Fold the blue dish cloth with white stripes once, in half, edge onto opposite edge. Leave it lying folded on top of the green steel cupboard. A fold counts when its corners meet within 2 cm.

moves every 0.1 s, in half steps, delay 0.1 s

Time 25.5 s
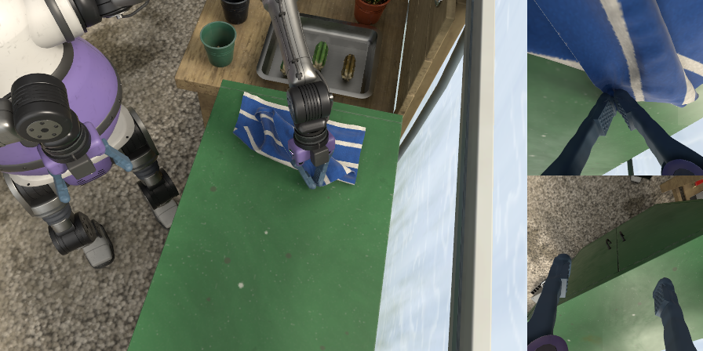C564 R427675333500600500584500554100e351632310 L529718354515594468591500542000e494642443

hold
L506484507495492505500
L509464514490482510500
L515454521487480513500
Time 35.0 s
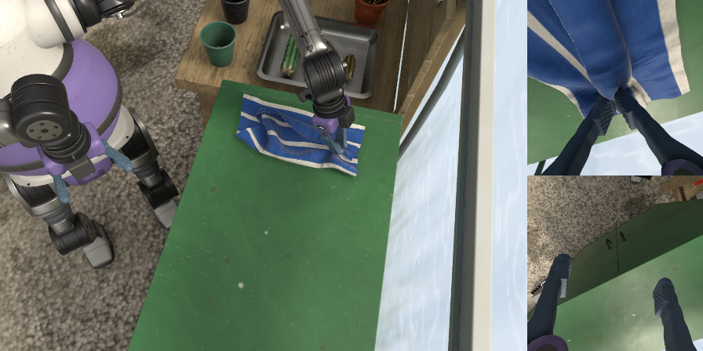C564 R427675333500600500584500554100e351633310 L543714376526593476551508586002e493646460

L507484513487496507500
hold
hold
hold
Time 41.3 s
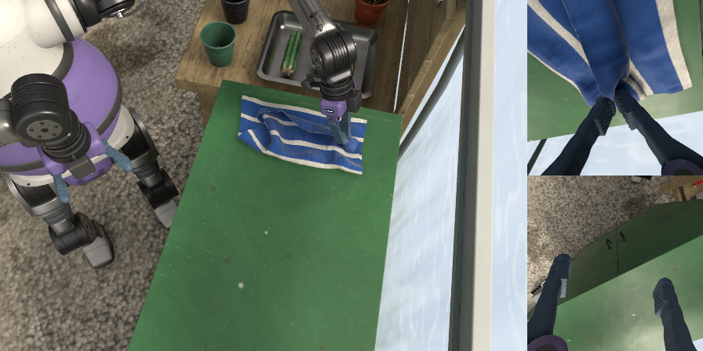C564 R427675333500600500584500554100e351633310 L544711378523592469548517586002e492648464

L506488507493494504500
L511478514485488507500
L516474523480486511500
L519476529478484511500
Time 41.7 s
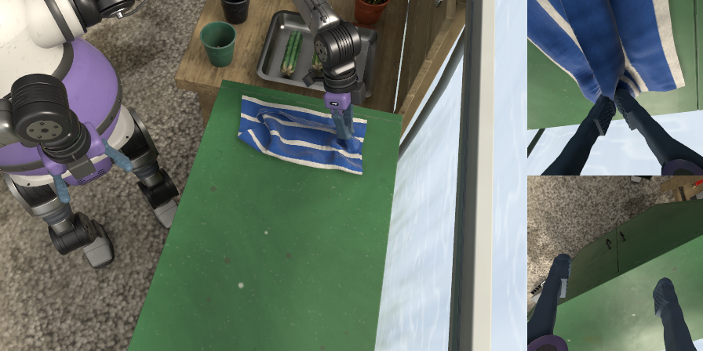C564 R427675333500600500584500554100e351633310 L546708380521591464542525587002e492650467

L522482532476484512500
L522492534474484512500
L520504534474482512500
L518514533476484512500
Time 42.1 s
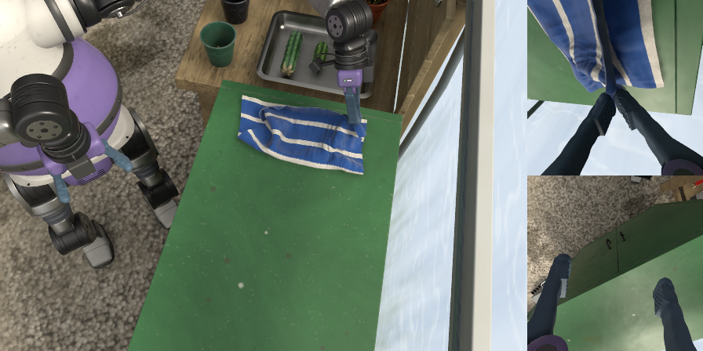C564 R427675333500600500584500554100e351633310 L551705388518583448526547584002e489661478

L511526530482488510500
L504538528487490507500
L498540519
L494534512
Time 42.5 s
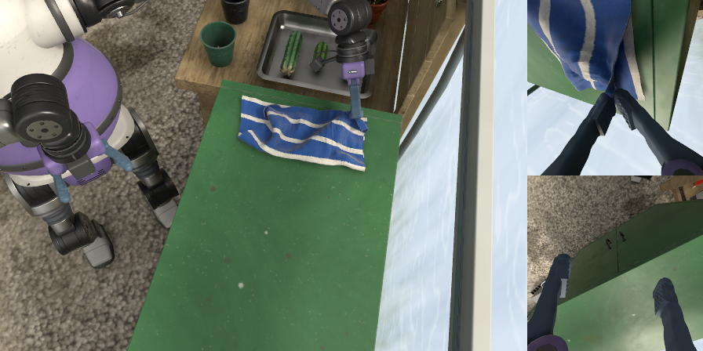C564 R427675333500600500584500554100e351633310 L553712394518579441517557581002e486670483

L495520503
L498506500
hold
hold
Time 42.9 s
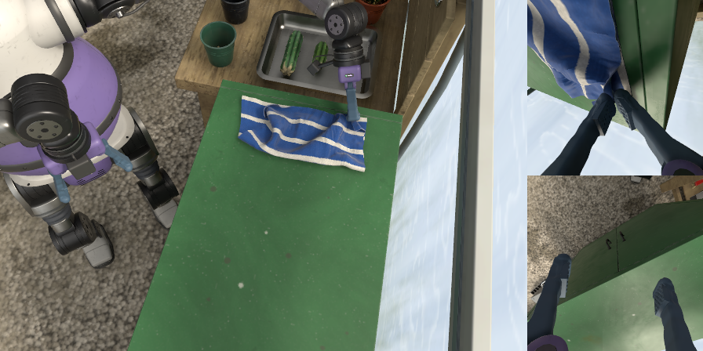C564 R427675333500600500584500554100e351633310 L552715395518579441517556581002e485671484

hold
hold
hold
hold
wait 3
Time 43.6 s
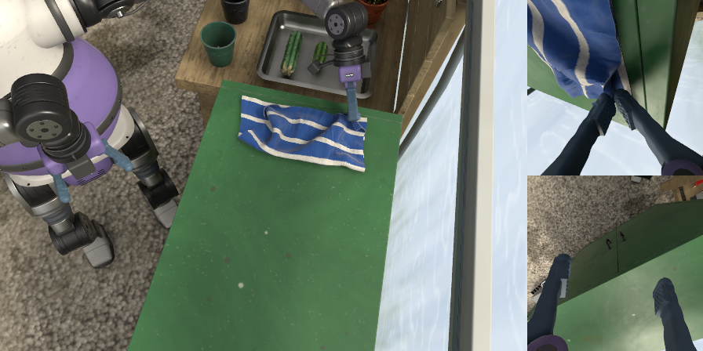C564 R427675333500600500584500554100e351633310 L552715395518579441517556581002e485671484

hold
hold
hold
hold
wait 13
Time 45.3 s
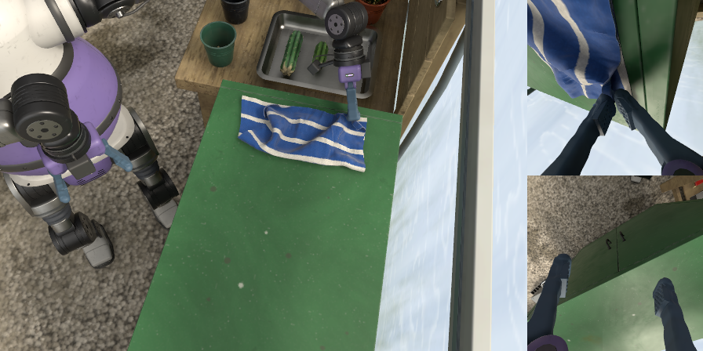C564 R427675333500600500584500554100e351633310 L552715395518579441517556581002e485671484

hold
hold
hold
hold
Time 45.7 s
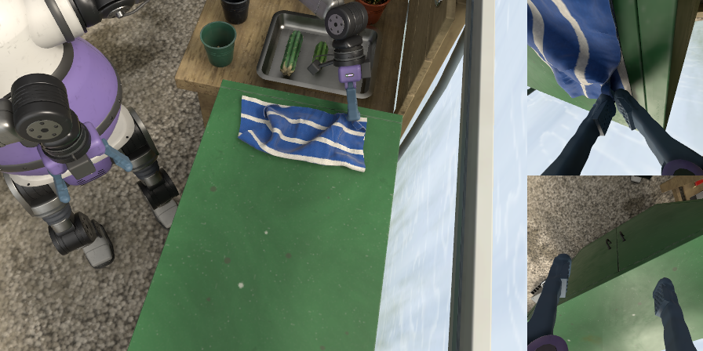C564 R427675333500600500584500554100e351633310 L552715395518579441517556581002e485671484

hold
hold
hold
hold
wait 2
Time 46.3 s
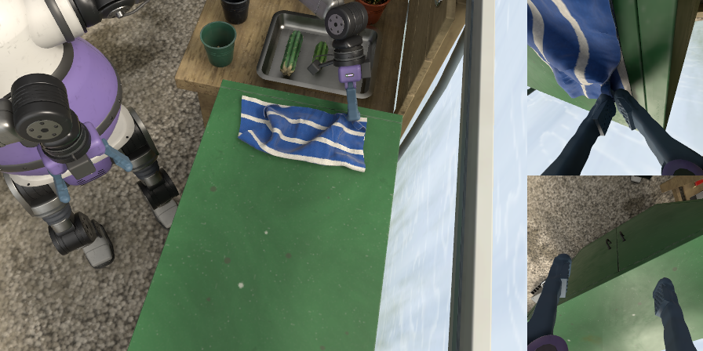C564 R427675333500600500584500554100e351633310 L552715395518579441517556581002e485671484

hold
hold
hold
hold
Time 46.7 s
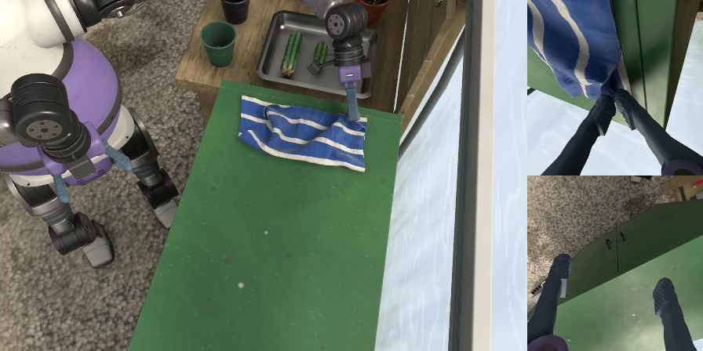C564 R427675333500600500584500554100e351633310 L552715395518579441517556581002e485671484

hold
hold
hold
hold
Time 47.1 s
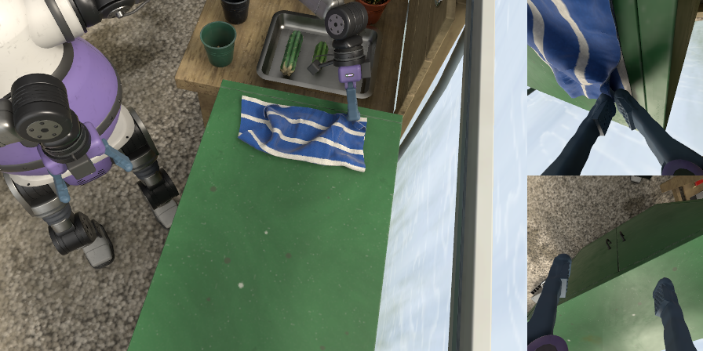C564 R427675333500600500584500554100e351633310 L552715395518579441517556581002e485671484

hold
hold
hold
hold
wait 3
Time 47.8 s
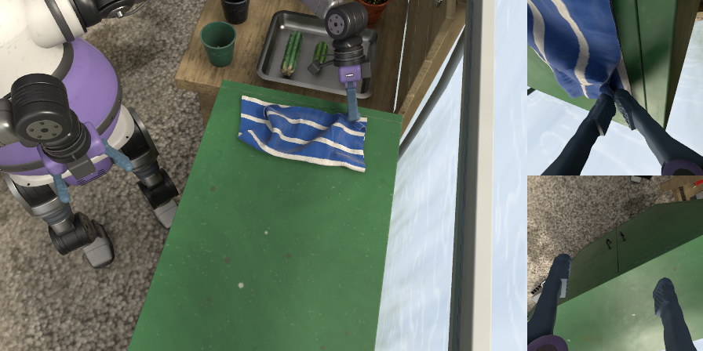C564 R427675333500600500584500554100e351633310 L552715395518579441517556581002e485671484

hold
hold
hold
hold
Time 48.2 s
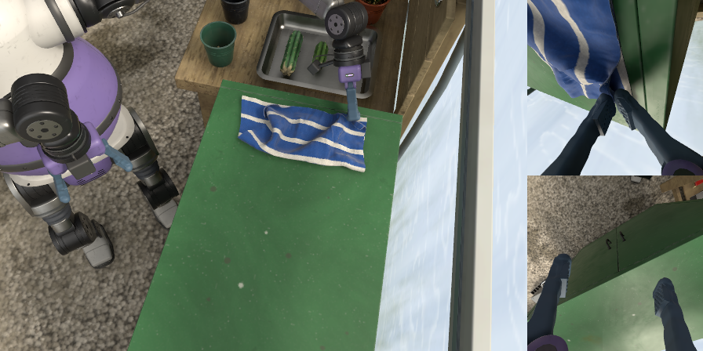C564 R427675333500600500584500554100e351633310 L552715395518579441517556581002e485671484

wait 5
L501504504
L502508510500500500511
L502504510
L504498509500500500514
L509498514
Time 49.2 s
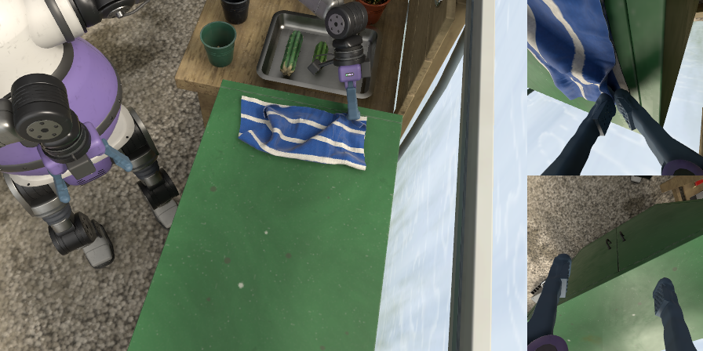C564 R427675333500600500584500554100e351633310 L552716396518579441517556581010e485673485

L515498521
L516496527
L513494528
L506486519506500499500
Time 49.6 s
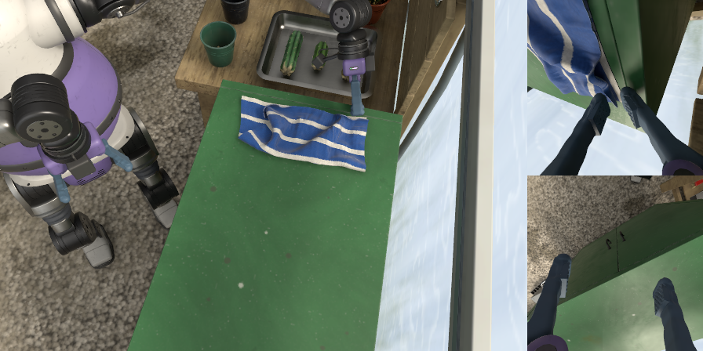C564 R427675333500600500584500554100e351633310 L555715402518579441517556581016e484675486

L499480506514500497500
L491474498524500497500
L485470495530500495500
L478470493529500493500
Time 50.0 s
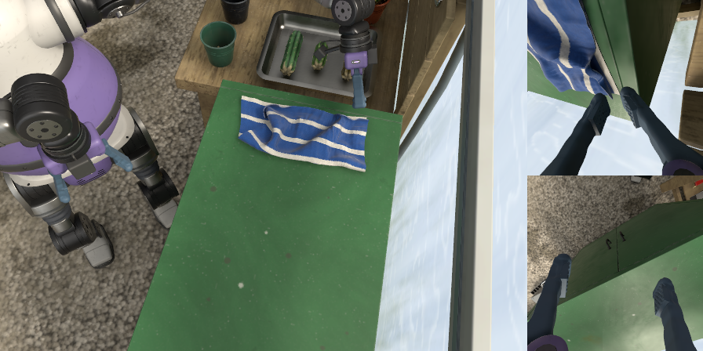C564 R427675333500600500584500554100e351633310 L555711403519584449518548586016e485672484

L472476492527500494500
L473484492523500495500
L480492494516500496500
L489498496508500498500
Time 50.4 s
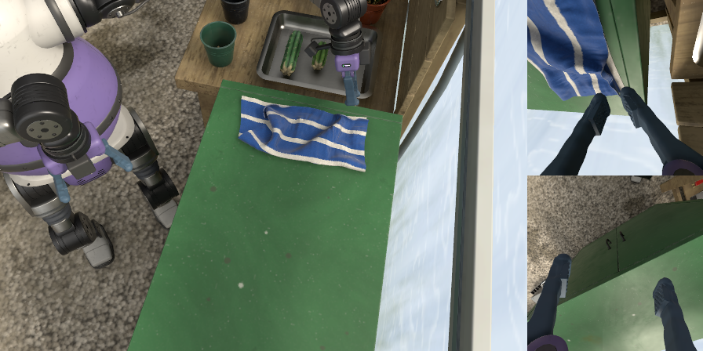C564 R427675333500600500584500554100e351633310 L550706401524592467520528594016e487666481

L496500499
hold
hold
L492498500500494502500
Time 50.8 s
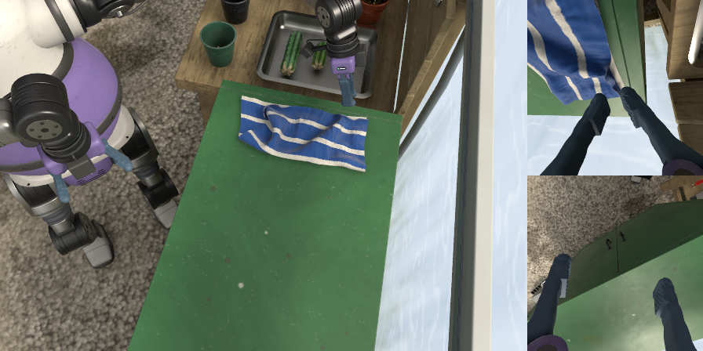C564 R427675333500600500584500554100e351633310 L548705401524592471520525595016e487665481

L483494498501486504500
L472492496502476508500
L462492496502470510503
L458492497504468509500
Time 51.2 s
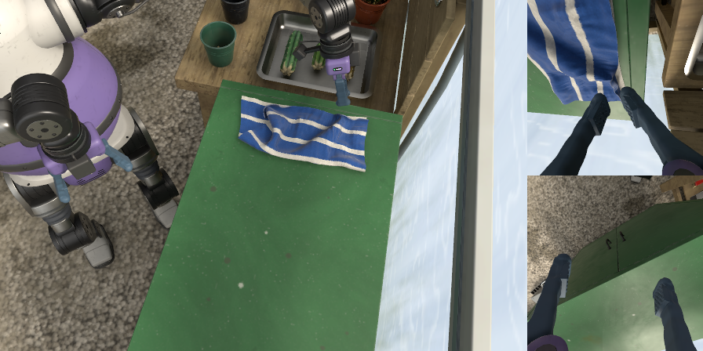C564 R427675333500600500584500554100e351633310 L542704400524594476503524597016e487665481

L458492497504466509500
L458494495502466510500
L458496495502466510500
L458496497504466509500
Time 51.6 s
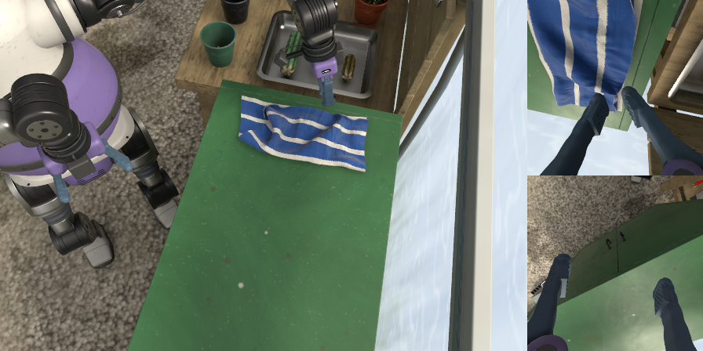C564 R427675333500600500584500554100e351633310 L533702400523596484476521595019e488663480

L458496497504466509500
L458498497503466512500
L458500497503468512500
L459502499502466510500
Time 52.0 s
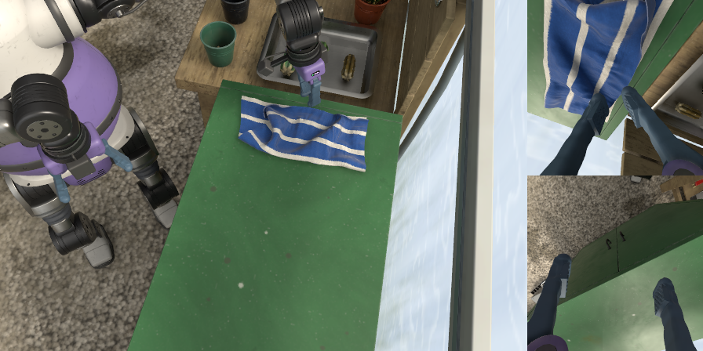C564 R427675333500600500584500554100e351633310 L525702399519598491454517587019e488661479

L459504499502466510503
L459504499502466510503e504494491
L458504497504466509500e505496493
L459508499504466509500e504496491
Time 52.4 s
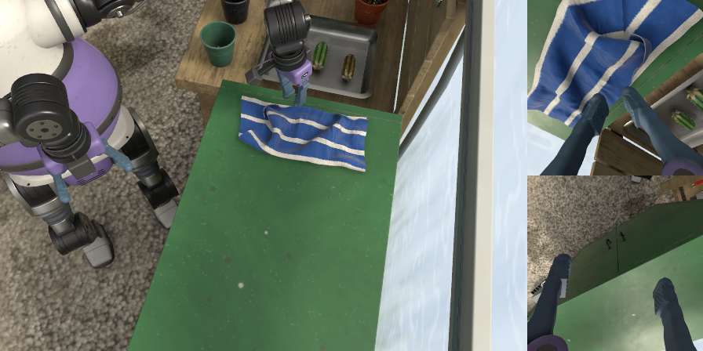C564 R427675333500600500584500554100e351632310 L514703399513599499429510570022e489659477

L459508499503466512500e503494493
L459508499502466510500e501492496
L461508499502468510500
L467508499502474508500
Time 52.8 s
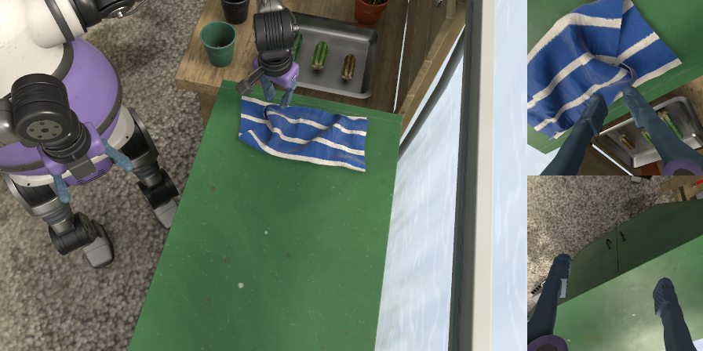C564 R427675333500600500584500554100e351633310 L506704399507600503415504552022e489658476

L476508501501480506500
L488504501501490504500
hold
hold
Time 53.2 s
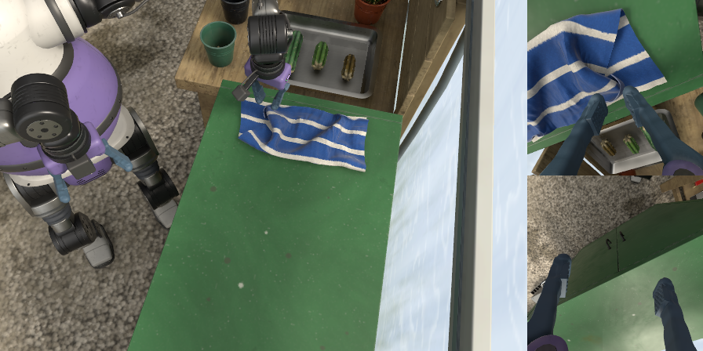C564 R427675333500600500584500554100e351633310 L502705399502600505409500542022e490657475

L495504497500492500497
L490508494500484500500
L488514492500478500500
L488520491500474500500
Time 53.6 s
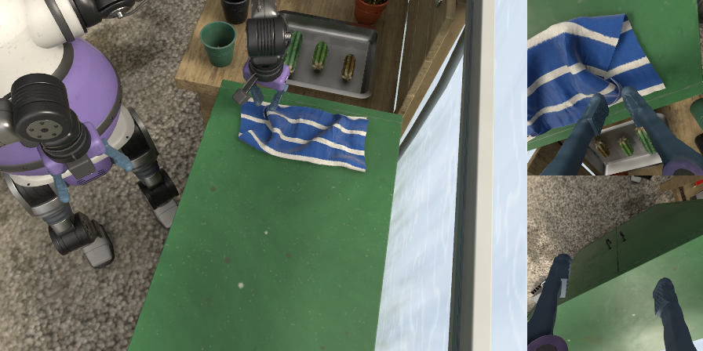C564 R427675333500600500584500554100e351633310 L501707398502600505406500534019e490656475

L490534492500480500500
L492544494500490500500
L497542497
L500532500
